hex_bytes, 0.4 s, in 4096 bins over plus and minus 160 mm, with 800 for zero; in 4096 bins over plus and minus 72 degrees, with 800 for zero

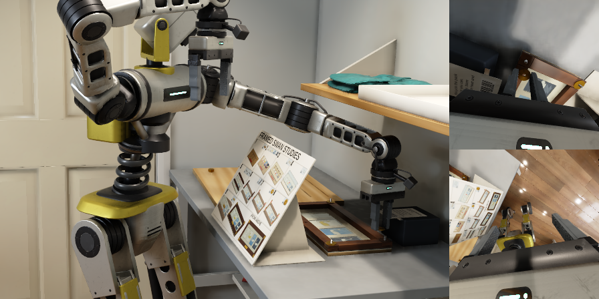R -26 166 1421, 0 100 0, -50 0 -87, 110. L 427 535 1669, 1 100 0, -90 0 -43, 24. Base. Camera 600, 1 20 98, 100 -3 0

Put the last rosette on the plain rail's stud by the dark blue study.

8008008008008008000008E87F383E800800800D29800800800
